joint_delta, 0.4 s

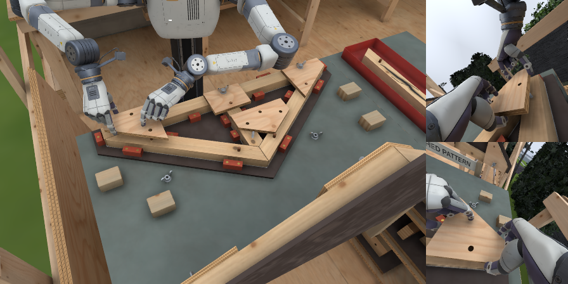R joints 115 56 -115 103 81 -51 52, 606 -237 90, -1 17 -98, 100 6 0, 46, tips 15 5 125, 15 87 125, 6 45 63, -10 42 56, -22 41 51. L joints 77 21 -82 99 26 -39 56, 609 -124 85, 41 -40 -82, -58 58 -57, 32, tips 15 -15 124, 15 -79 125, 6 -44 75, -10 -40 67, -21 -39 60. Torso joints 601. Camera 1254 7 817, -60 6 -80, 9 100 1

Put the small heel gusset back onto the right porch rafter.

R498503499500499503496485t500509500i501491500m500500500r500500500l500500500 L499500500500499499501499t500499499i499500500m500500500r500500499l500500499
